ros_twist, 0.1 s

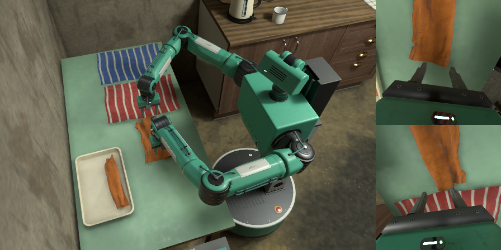R 568 -300 868, 0 2 -100, 100 -3 0, 60. L 562 -58 869, -1 -4 -100, -100 2 1, 60. Base. Camera 721 729 2139, -20 -56 -80, -95 31 2

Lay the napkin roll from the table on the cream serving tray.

right_twist: {linear: {x: 0.012, y: 0.000, z: -0.011}, angular: {x: 0.00, y: 0.00, z: 0.13}}
right_gripper: {position: 0.063}
left_twist: {linear: {x: -0.013, y: -0.002, z: -0.015}, angular: {x: 0.00, y: 0.01, z: 0.09}}
left_gripper: {position: 0.060}
cmd_vel: {linear: {x: 0.000, y: 0.000}, angular: {z: 0.00}}
